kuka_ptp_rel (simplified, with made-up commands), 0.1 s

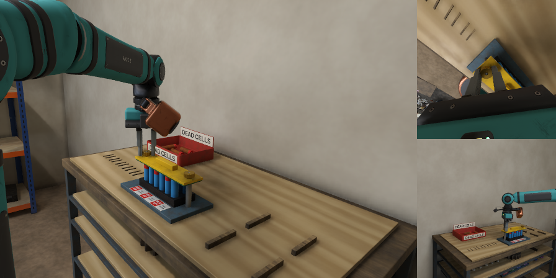R joints -1 -5 104 0 81 160, 602 7 113, 0 0 -100, 35 -94 0, 24. Base. Camera -169 -297 377, 95 16 -26, 18 -98 5

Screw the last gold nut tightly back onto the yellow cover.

GRIP(14.3)
